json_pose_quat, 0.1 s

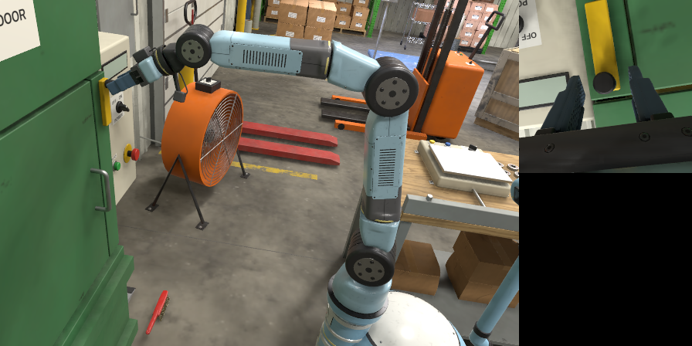R 885 -1 1399, 85 -1 -53, 1 100 0, 52. Camera 479 894 1758, 4 -85 -52, -99 -11 12
{"arm": {"position": [0.885, -0.001, 1.399], "rotation": [0.482, 0.003, 0.876, -0.002], "gripper": 0.052}}

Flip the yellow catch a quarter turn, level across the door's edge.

{"arm": {"position": [0.893, -0.001, 1.395], "rotation": [0.483, 0.002, 0.876, -0.002], "gripper": 0.013}}
